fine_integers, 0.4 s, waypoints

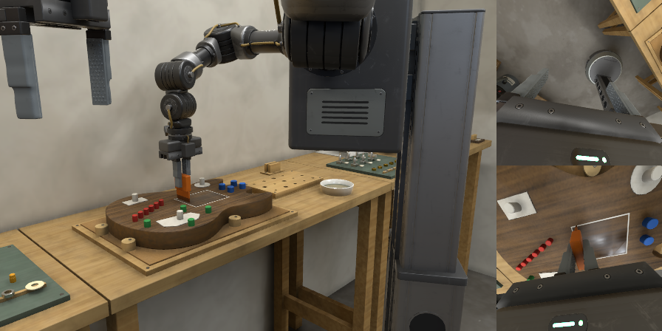R 479 -209 114, 0 0 -100, -53 -85 0, 15. L 321 462 402, 0 0 -100, 0 -100 0, 110. Base. Camera 33 863 443, 23 -94 -24, -97 -23 -1
47925,-20945,11366,-30158,8690,5,1497,32125,46240,40246,31395,-3,3,11000,0,0,0

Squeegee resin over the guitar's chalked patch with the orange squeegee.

43957,-27343,11056,-30192,8708,79,733,32165,46039,40316,31418,-8,0,11000,1,-2,-5
